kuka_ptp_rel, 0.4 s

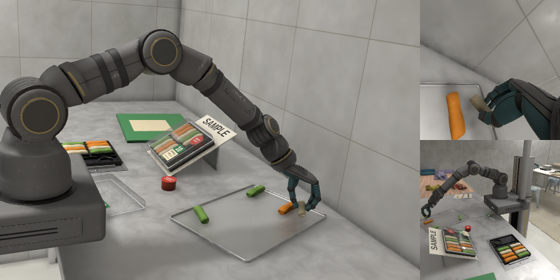R joints -9 59 -13 71 -38 20 69, 669 -47 44, 6 -4 -100, 85 -52 7, 16, tips 13 25 104, 18 53 105, 3 53 105. Torso joints 568. Base. Camera 13 -848 510, 41 86 -30, 91 -41 9

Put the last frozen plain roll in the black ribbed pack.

PTP_REL {A1 -7.82, A2 -14.94, A3 -1.57, A4 18.90, A5 -4.12, A6 -7.41, A7 -2.16}
GRIP(0.2)
